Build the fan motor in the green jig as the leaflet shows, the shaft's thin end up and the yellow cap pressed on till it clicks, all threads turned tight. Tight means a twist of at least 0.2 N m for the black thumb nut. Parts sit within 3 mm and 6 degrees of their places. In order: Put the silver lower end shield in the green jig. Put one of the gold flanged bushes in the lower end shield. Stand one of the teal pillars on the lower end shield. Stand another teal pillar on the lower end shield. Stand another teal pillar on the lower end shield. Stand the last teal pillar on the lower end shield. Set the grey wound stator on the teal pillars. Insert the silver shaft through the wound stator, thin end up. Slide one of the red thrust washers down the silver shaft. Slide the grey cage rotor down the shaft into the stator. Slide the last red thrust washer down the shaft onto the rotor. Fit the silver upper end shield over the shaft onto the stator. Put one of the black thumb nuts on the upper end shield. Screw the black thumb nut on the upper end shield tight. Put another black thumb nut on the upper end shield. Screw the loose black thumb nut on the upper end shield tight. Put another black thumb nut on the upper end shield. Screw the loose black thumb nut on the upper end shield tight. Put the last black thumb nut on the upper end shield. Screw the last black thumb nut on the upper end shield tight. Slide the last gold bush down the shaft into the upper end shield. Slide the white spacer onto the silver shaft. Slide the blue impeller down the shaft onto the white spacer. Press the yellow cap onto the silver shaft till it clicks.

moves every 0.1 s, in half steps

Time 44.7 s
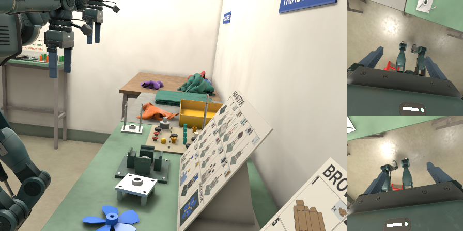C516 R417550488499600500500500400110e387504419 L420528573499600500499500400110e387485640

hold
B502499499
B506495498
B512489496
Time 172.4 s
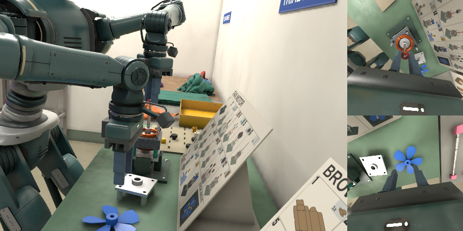C516 R481584396500600501486501401043e423518349 L488558465500600500565500424021e498492539

L500514500
L500530500
L500538500
L500540500
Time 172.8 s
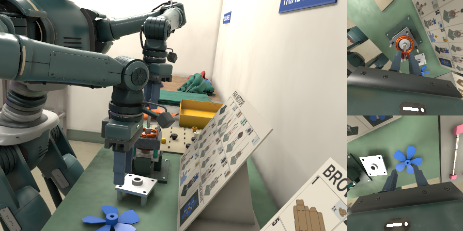C516 R481584396500600501486501401043e423518349 L488563465499600500565500424021e499495539

L498542500
L498542500
L500540500
L500540500
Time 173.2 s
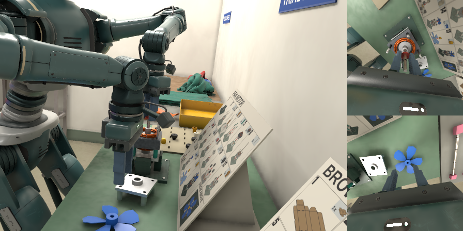C516 R481584396500600501486501401043e423518349 L488572465499600500565500424021e500499537

L500532500
L500524500
L500512500
hold
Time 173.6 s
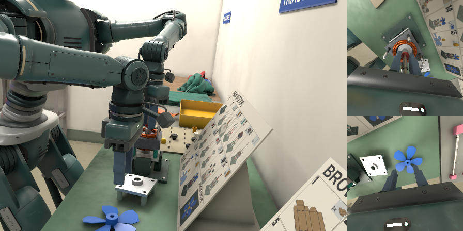C516 R481584396500600501486501401043e423518349 L488577465499600500565500424021e501502537

hold
L500500500500500502510
L500500500500500502509
hold
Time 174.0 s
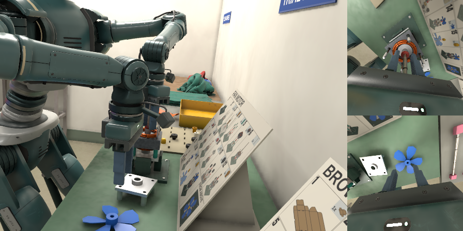C516 R481584396500600501486501401043e423518349 L488577465499600500565501424030e501502537

hold
L500496500
L500476500
L500454500
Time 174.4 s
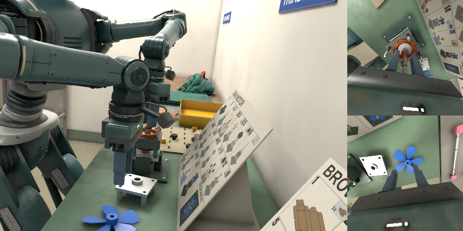C516 R481584396500600501486501401043e423518349 L488575465499600500565501424030e501501537

L500432500
L500418500e487454508
L500422500
L500438502
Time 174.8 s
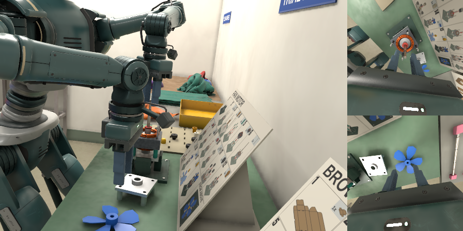C516 R481584396500600501486501401043e423518349 L488558465499600500565501424030e498493539

L508462513500504500500
R501500504 L519482530500510500507
R504502523 L536500555500520500500
R509506546 L548512577500528500500
